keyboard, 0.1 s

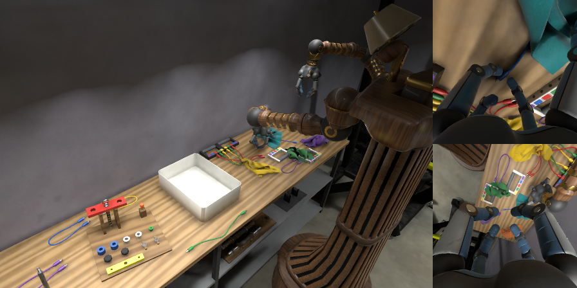R 583 683 1678, 0 100 0, -41 0 91, 44, tips 0 -32 178, 31 0 179, 0 31 178, -32 0 179. L 373 1143 1787, 0 100 0, 79 1 62, 163, tips 0 148 155, 20 0 179, 0 -34 132, -20 0 179. Base. Camera 1170, 3 54 84, 100 -5 0

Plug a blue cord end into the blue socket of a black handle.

L> f2
